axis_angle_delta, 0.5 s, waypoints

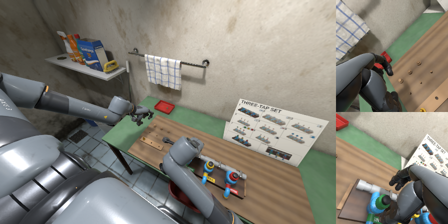R 409 71 165, 0 0 -100, 97 -24 0, 64, tips 17 6 124, 27 87 125, 6 86 124, -13 40 67. L 456 386 181, 1 0 -100, -99 16 -1, 22, tips 18 -20 108, 26 -73 109, 6 -44 75, -13 -40 66. Base. Camera 122 40 703, 63 35 -69, 48 -88 0

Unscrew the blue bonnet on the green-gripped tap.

right position: 0.0 -0.1 -5.3; rotation: 0.00 0.01 -1.00 7.4; gripper: 3.4; thumb: 0.0 1.5 0.0; index: -0.2 -1.6 0.0; middle: 0.0 -1.5 0.0; ring: 0.0 0.0 0.0
left position: 0.0 0.0 0.0; gripper: 2.2; thumb: -0.1 0.0 0.0; index: 0.0 0.0 0.0; middle: 0.0 0.0 0.0; ring: 0.0 0.0 0.0
base: 0.0 0.0 0.0
